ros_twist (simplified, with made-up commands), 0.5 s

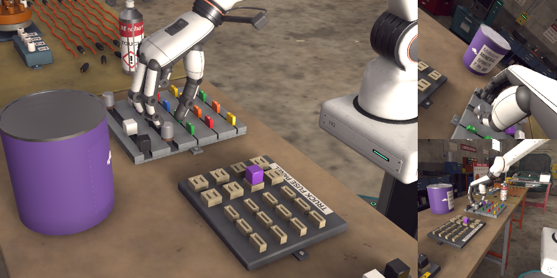R 626 -58 59, 9 0 -100, 100 0 9, 30, tips 21 41 177, 34 92 178, 9 93 178, -14 57 93, -31 55 85. Base. Camera 1001 733 532, -43 -74 -52, -87 50 2

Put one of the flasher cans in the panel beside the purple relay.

twist: {linear: {x: 0.000, y: -0.001, z: -0.006}, angular: {x: 0.00, y: 0.00, z: 0.00}}
gripper: {position: 0.031}
thumb: {thumb_x: 0.000, thumb_y: 0.000, thumb_z: 0.000}
index: {index_x: 0.000, index_y: 0.000, index_z: 0.000}
middle: {middle_x: 0.000, middle_y: 0.000, middle_z: 0.000}
ring: {ring_x: 0.000, ring_y: 0.000, ring_z: 0.000}
little: {little_x: 0.000, little_y: 0.000, little_z: 0.000}
cmd_vel: {linear: {x: 0.000, y: 0.000}, angular: {z: 0.000}}
